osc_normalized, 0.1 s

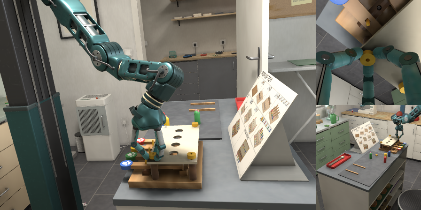R 443 -273 110, 1 0 -100, 97 25 1, 21, tips 0 -19 152, 16 9 152, -16 9 152. Base. Camera 612 -960 466, -19 94 -28, 98 17 -10

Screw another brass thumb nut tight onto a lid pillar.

[0.004, -0.001, 0.000, -0.002, 0.000, 0.287, 0.69, 0.000, 0.000, 0.000, 0.000, 0.000, 0.000, -0.006, 0.005, -0.002, 0.000, 0.000, 0.000]
